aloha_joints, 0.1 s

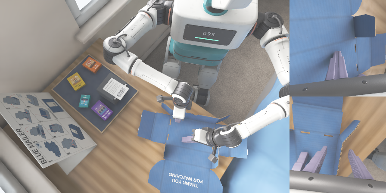R joints 104 24 -102 99 -77 78 -17, 439 -50 56, 0 8 -100, -100 0 0, 64. L joints 88 24 -95 74 -70 61 -136, 553 0 17, 2 -51 -86, 0 -86 51, 0. Torso joints 240. Base. Camera 712 -121 932, -35 -12 -93, -21 98 -5
[1.529, 0.413, -1.652, 1.287, -1.219, 1.057, -2.370, 0.00, 1.810, 0.422, -1.775, 1.729, -1.345, 1.358, -0.303, 0.50, 0.240, 0.000, 0.000, 0.000]

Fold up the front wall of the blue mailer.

[1.550, 0.418, -1.667, 1.293, -1.194, 1.073, -2.372, 0.00, 1.812, 0.419, -1.771, 1.714, -1.341, 1.365, -0.314, 0.19, 0.238, 0.000, 0.000, 0.000]
